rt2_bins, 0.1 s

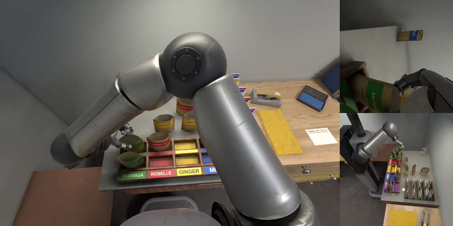R 335 113 114, -6 -53 -84, 99 3 -10, 28, tips 13 16 104, 19 58 105, 5 56 106, -8 35 50. Base. Head -4 57. Camera 121 -5 589, 54 -4 -84, -7 -100 0

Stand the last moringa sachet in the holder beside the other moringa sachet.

0 128 128 127 128 128 128 213 128 128 128 128 128 128 128 128 128 128 128 128 128 128 128 128 128
